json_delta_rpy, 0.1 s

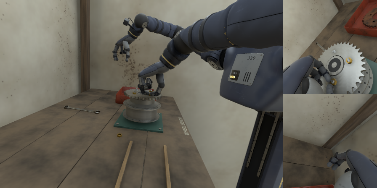R 596 -335 241, 0 0 -100, 80 -60 0, 61, tips 15 9 124, 24 84 125, 6 85 125, -10 40 66, -21 39 59. L 478 7 115, 1 0 -100, -84 54 -1, 0, tips 17 -36 106, 19 -56 108, 7 -45 63, -10 -43 56, -22 -41 51. Base. Camera 572 515 246, -12 -96 -23, -99 11 8

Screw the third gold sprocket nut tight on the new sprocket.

{"left": {"position": {"x": -0.4, "y": -0.3, "z": 0.0}, "grip": 0.06, "thumb": {"thumb_x": -0.1, "thumb_y": 1.6, "thumb_z": 0.5}, "index": {"index_x": -0.1, "index_y": -1.5, "index_z": 0.2}}}
